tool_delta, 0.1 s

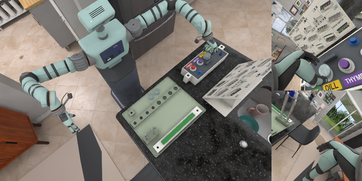R -435 714 151, 0 100 -1, 44 0 -90, 81, tips 13 -10 103, 18 89 104, 3 90 105. L 423 843 670, 0 100 3, -83 -1 55, 46, tips 14 -9 105, 20 -68 105, 6 -67 105. Base. Camera 1904, -12 90 42, 99 13 0

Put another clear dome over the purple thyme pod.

R500500500500500500500 L540519494500501507513t500506500i500493500m500492500 B500500500
